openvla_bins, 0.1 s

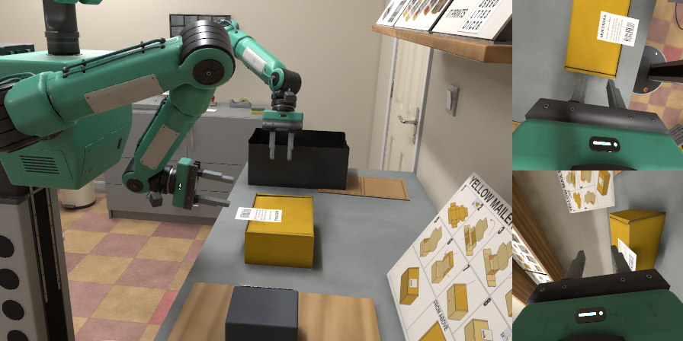R -69 50 1087, 98 20 -3, -18 93 33, 50. L 68 -42 1282, -6 99 -9, -100 -6 8, 37. Base. Camera 565, 2 -95 -32

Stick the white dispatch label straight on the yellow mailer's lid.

125 134 142 127 126 133 85 126 140 122 129 129 128 27 128 128 128
